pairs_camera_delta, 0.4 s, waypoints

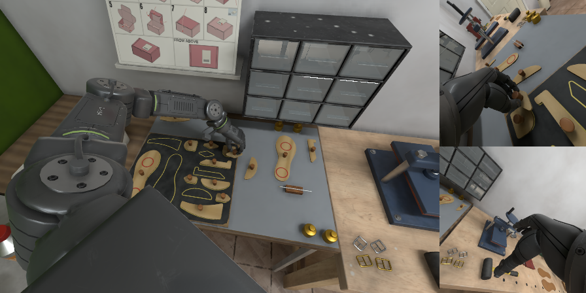R 483 219 234, 15 33 93, 40 -88 25, 81, tips 13 -10 103, 18 89 104, 3 90 105, -11 90 102, -24 88 86. L 57 15 769, 0 61 79, -98 -17 13, 9, tips 12 -29 104, 21 -52 105, 5 -47 105, -8 -36 47, -18 -35 43. Base. Head 40 52. Camera 686, 0 -61 -79

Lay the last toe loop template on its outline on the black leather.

R: position x=+0 y=+0 z=+0 rotation rx=-0.1 ry=+0.0 rz=+0.0 thumb thumb_x=+0 thumb_y=+0 thumb_z=+0 ring ring_x=+0 ring_y=+0 ring_z=+0 | L: position x=-108 y=-9 z=+24 rotation rx=-0.5 ry=+10.1 rz=+12.6 grip=-9 thumb thumb_x=+1 thumb_y=-7 thumb_z=-2 index index_x=-1 index_y=+5 index_z=-2 middle middle_x=+0 middle_y=+3 middle_z=-1 ring ring_x=+0 ring_y=+0 ring_z=+0 little little_x=+0 little_y=+0 little_z=+0
